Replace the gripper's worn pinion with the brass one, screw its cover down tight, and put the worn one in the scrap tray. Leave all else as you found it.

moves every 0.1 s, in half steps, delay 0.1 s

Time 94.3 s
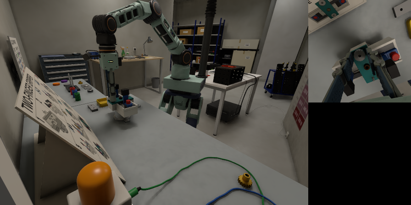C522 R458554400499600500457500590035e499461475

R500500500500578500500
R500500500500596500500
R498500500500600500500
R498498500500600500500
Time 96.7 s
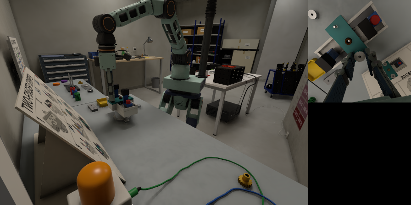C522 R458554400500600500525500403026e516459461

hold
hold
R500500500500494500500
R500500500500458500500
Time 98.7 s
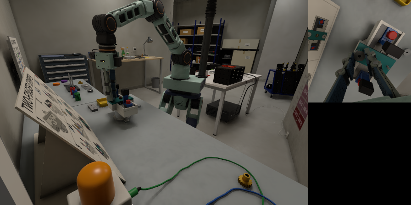C522 R458554400499600500507500600025e503460472

R500498500500408500500
R500496500500442500500
R502494500500480500500
R502496500500496500500
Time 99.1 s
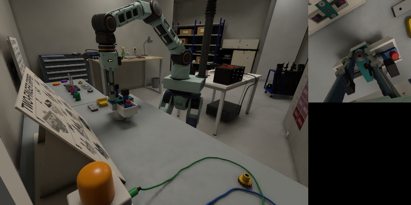C522 R458553400499600500455500589025e499461475

R500498500
hold
hold
R500480500
R505462503
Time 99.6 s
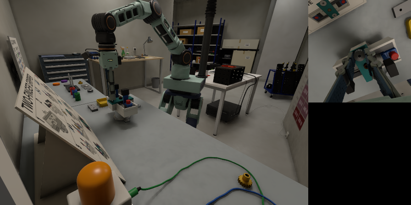C522 R458553400500600500455500589025e500461475

R525460520500498500500
R551472541500496500500
R572486555500492500500
R583494562502490500500
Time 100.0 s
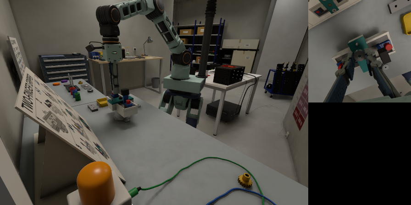C522 R465545406499600499453500588025e507451483

R591500565502490498500
R589504561502490498500
R584524556502490498500
R574548547502490498500
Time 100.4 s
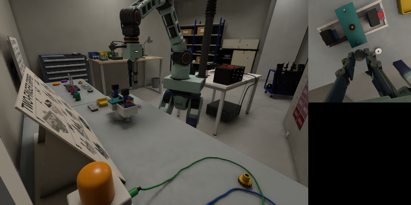C522 R484546419499600499446500584025e521441494

R547576529502490498500
R521596515500490500500
R505604505500490498500
R502594500500492500500
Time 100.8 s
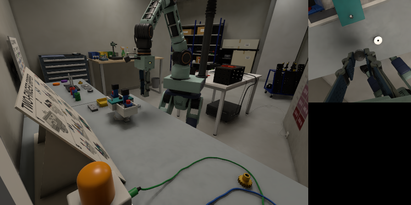C522 R493564425500600500440500580025e517443490

R500570498
R500552500
R500534502
R500520500
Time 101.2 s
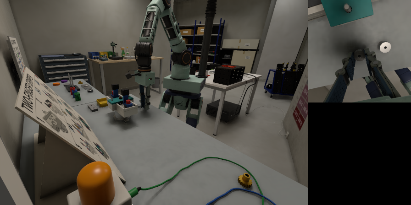C522 R493578425500600501438499578025e512447486

R500508500
hold
hold
R500500498
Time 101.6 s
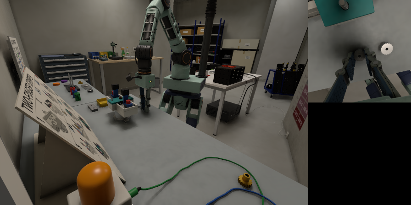C522 R493580425499600500438500578025e511448485

hold
hold
hold
R500500500500500500515
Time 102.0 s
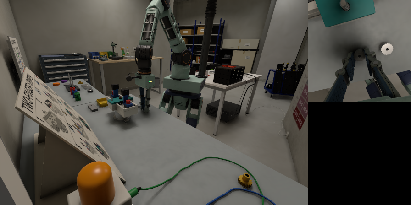C522 R493580425499600500438499578025e511448485

hold
hold
hold
hold
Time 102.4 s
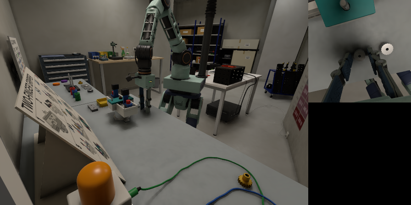C522 R493580425499600500438499578040e511448485

R500488500
R500472500500500500507
R500450500497500505500
R500432500491500509517
R498418498486500514500
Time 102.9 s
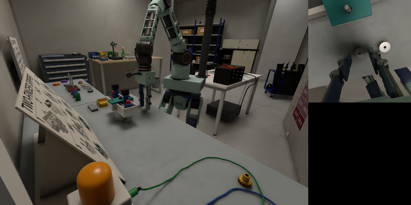C522 R493572425497600498438499578049e518443490

R493412497485500519511
R478420487485500521500
R459434474483500521500
R444456468485500521500
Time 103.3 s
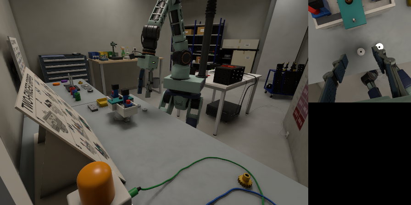C522 R490554423483598486438500578064e533436499

R442474467487500518500
R451490469490500514500
R464498479493500509500
R480500487495500507500
